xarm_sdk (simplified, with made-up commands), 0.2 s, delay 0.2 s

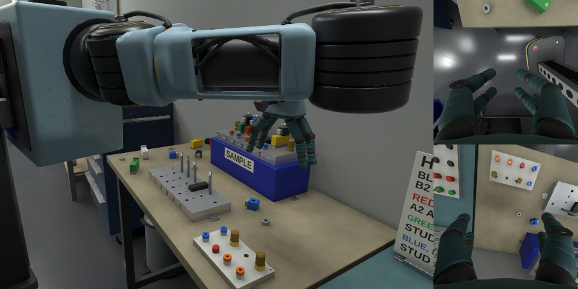R 384 -284 1085, 0 0 -100, 0 100 0, 112, tips 19 -66 131, 19 66 131, -19 66 131, -19 -66 131. L 246 449 1030, 0 0 -100, -25 -97 0, 32, tips 19 24 131, 19 -24 131, -19 -24 131, -19 24 131. Base. Camera -140 -609 1288, 68 67 -30, 71 -71 2
right.set_servo_cartesian([384.2, -283.6, 1084.6, -179.9, 0.0, 180.0])
right.set_gripper_position(850)
right.move_thumb(18.6, -66.0, 131.1)
right.move_index(18.6, 66.0, 131.1)
right.move_middle(-18.6, 66.0, 131.1)
right.move_ring(-18.6, -66.0, 131.1)
left.set_servo_cartesian([245.9, 449.1, 1030.5, -179.9, 0.0, -14.6])
left.set_gripper_position(242)
left.move_thumb(18.5, 24.3, 131.2)
left.move_index(18.6, -23.7, 131.1)
left.move_middle(-18.6, -23.8, 131.2)
left.move_ring(-18.6, 23.8, 131.2)
base.move(0.0, 0.0, 0.0)

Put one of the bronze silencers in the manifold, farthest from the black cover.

right.set_servo_cartesian([384.3, -281.5, 1085.2, -179.9, 0.0, 180.0])
right.move_thumb(18.6, -65.8, 131.2)
right.move_index(18.6, 65.7, 131.2)
right.move_middle(-18.6, 65.7, 131.2)
right.move_ring(-18.6, -65.7, 131.2)
left.set_servo_cartesian([246.0, 451.1, 1029.6, -179.9, 0.0, -14.6])
left.set_gripper_position(243)
left.move_thumb(18.5, 24.4, 131.1)
left.move_index(18.6, -23.5, 131.3)
left.move_middle(-18.6, -24.1, 131.2)
left.move_ring(-18.6, 24.1, 131.3)
base.move(-4.0, 95.1, -2.3)
